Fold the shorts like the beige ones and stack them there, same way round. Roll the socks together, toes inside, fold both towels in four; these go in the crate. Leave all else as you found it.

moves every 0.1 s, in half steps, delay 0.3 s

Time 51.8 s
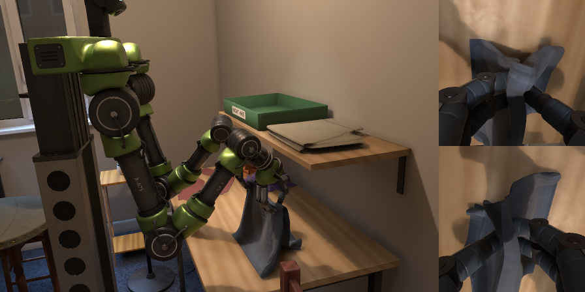C516 R532620503510599503414510450004t500487644i512507646m488508647e451628480 L518620551510599503596490527004t500516644i512494646m488495646e440626573

R489450510501498498500 L488450512500500496500
R491454508502498497500 L489454510
R491456508 L491456511
R492460509 L492460509501500498500
R492462509499500497500 L492462509
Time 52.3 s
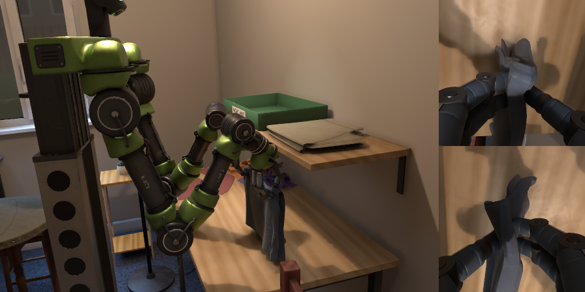C516 R530609505512599503414512450004t500487644i512507646m488508647e458626482 L516609553513599503595487527004t500516644i512494646m488495646e445624571

R495466509 L495468509502500497500
L496478507
R496488502
hold
hold
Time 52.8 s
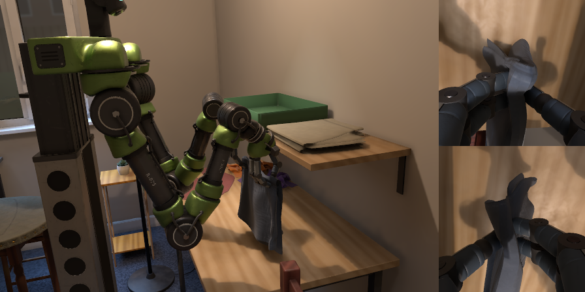C516 R529601507514599504415514450004t500487644i512507646m488508647e464624485 L515601555514599504595485526004t500516644i512494646m488495646e451622568

hold
hold
hold
hold
hold
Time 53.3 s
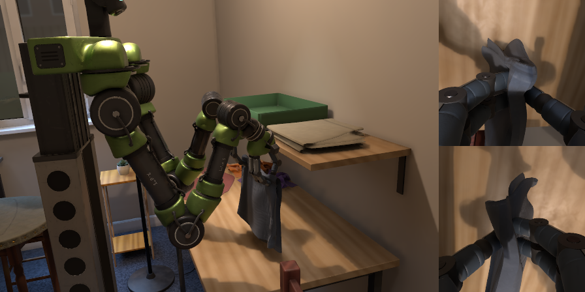C516 R529600507514599504415514450004t500487644i512507646m488508647e466623485 L515600555515599504595485526004t500516644i512494646m488495646e451622568

hold
hold
hold
hold
hold
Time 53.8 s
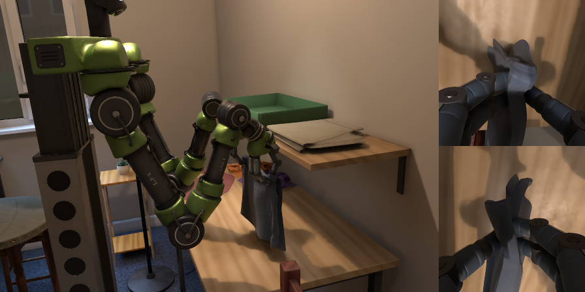C516 R529600507514599504415514450004t500487644i512507646m488508647e466623485 L515600555514599504595485526004t500516644i512494646m488495646e451622568

hold
hold
hold
hold
hold
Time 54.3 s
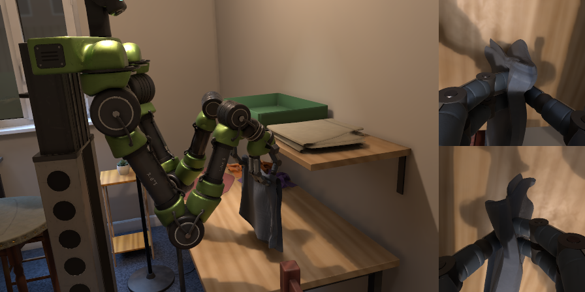C516 R529600507514599504415514450004t500487644i512507646m488508647e466623485 L515600555514599504595485526004t500516644i512494646m488495646e451622568

hold
hold
hold
hold
hold
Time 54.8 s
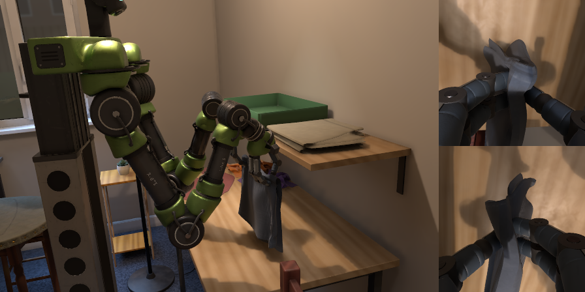C516 R529600507514599504415514450004t500487644i512507646m488508647e466623485 L515600555514599504595485526004t500516644i512494646m488495646e451622568

hold
hold
hold
hold
hold
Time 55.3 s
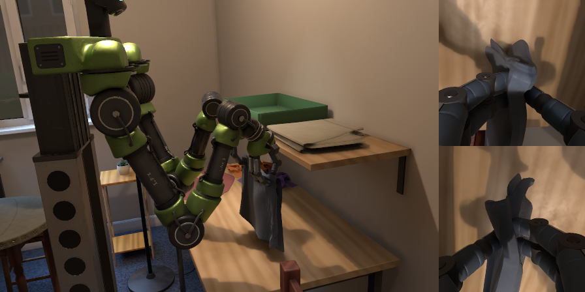C516 R529600507514599504415514450004t500487644i512507646m488508647e466623485 L515600555514599504595485526004t500516644i512494646m488495646e451622568

hold
hold
hold
hold
B499500500
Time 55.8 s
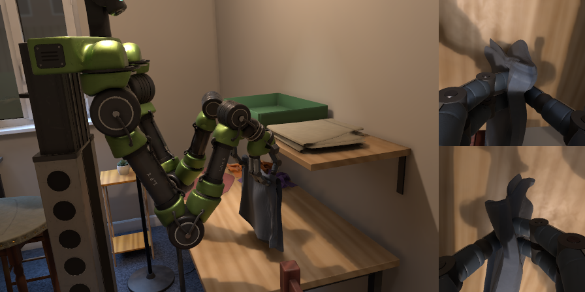C516 R529600507514599504415514450004t500487644i512507646m488508647e466623485 L515600555514599504595485526004t500516644i512494646m488495646e451622568

B491499500
B481497500
B476496500
R488494497501498498500 B484497500
hold
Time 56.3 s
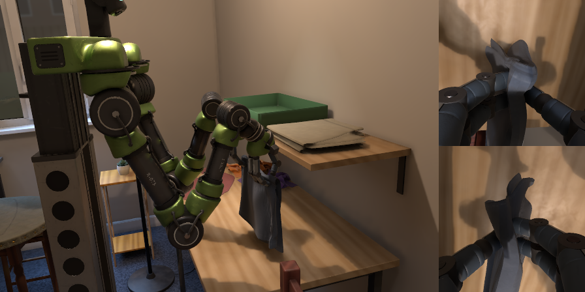C516 R527601507514599504415514450004t500487644i512507646m488508647e464623485 L514601555514599504595485526004t500516644i512494646m488495646e450622568

hold
R516506505 L515506506499498502500
hold
hold
R488492497
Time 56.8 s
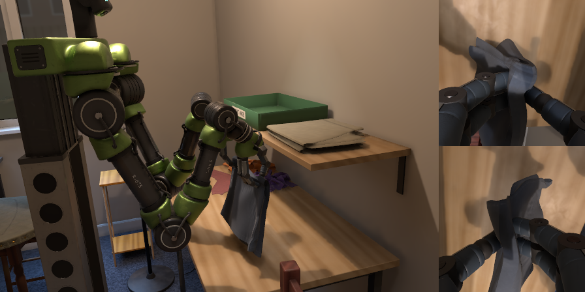C516 R521601505514599504415514449004t500487644i512507646m488508646e458623483 L508600553514599504595485526004t500516644i512494646m488495646e443622566

hold
hold
hold
L499498502
hold
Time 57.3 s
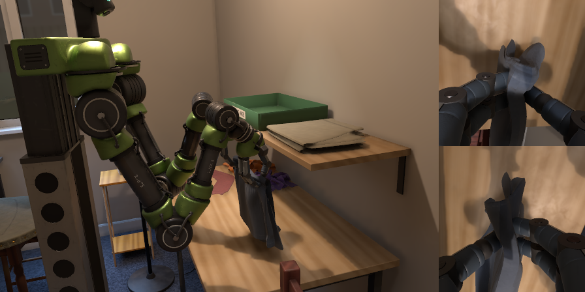C516 R521600505514599504415514449004t500487644i512507646m488508647e458623483 L507600553515599504595485527004t500516644i512494646m488495646e444622566

hold
L497498501
hold
hold
hold
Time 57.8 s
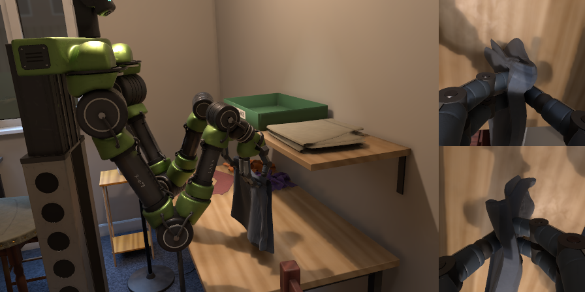C516 R521600505514599504415514449004t500487644i512507646m488508647e458623483 L508600553514599504595485527004t500516644i512494646m488495646e444622566

hold
R497498501
hold
hold
R497492501 L497494501
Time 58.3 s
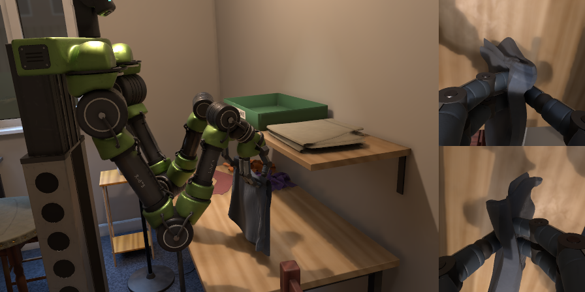C516 R521600505514599504415514449004t500487644i512507646m488508647e458623483 L508600553514599504595485527004t500516644i512494646m488495646e444622566

R497484501e500486500 L497484501e500486500
R498472499e500474500 L497472501e500474500
R498462499e498462499 L497462501e499460502
R497454501e500454500 L497454501e500454500
R497444501e506448501 L497444501e505448499
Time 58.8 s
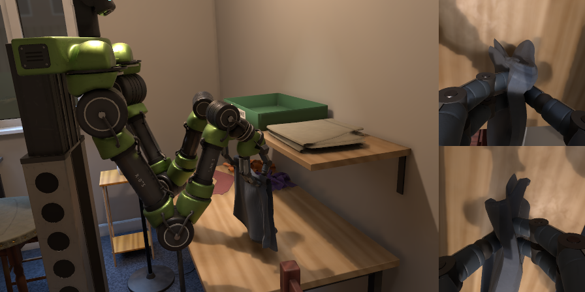C516 R521599505514599504415514449004t500487644i512507646m488508647e459623483 L508599553514599504595485527004t500516644i512494646m488495646e444621565

R497436501e512444503 L497438501e509444496
R498436499e512444503 L497438501e509444496
R498442499e508446502 L497442501e505446499
R497446501e503448499 L497444501e503448499
R497446501e502448501 L497446501e503448499
